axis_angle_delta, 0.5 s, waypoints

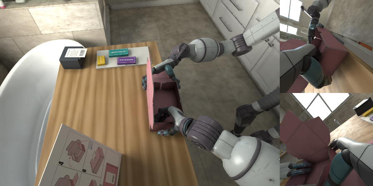R 728 -109 46, 14 95 -28, 99 -14 2, 119, tips 21 -24 145, 31 141 144, 7 141 146. L 777 94 31, 57 -6 -82, 11 99 0, 32, tips 21 -33 153, 30 -87 154, 6 -83 155. Base. Camera 897 404 723, -7 -59 -81, -99 14 -2

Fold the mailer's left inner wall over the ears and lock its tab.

right position: 0.0 0.0 -0.1; rotation: 0.05 0.75 -0.66 0.7; thumb: 0.0 -0.1 0.0; index: 0.0 0.1 0.0; middle: 0.0 0.1 0.0
left position: -0.6 0.4 -0.1; rotation: -0.02 0.03 1.00 1.3; gripper: 2.3; thumb: 0.0 -0.8 0.0; index: 0.0 0.0 0.0; middle: 0.0 0.2 -0.1
base: 0.0 0.0 0.0
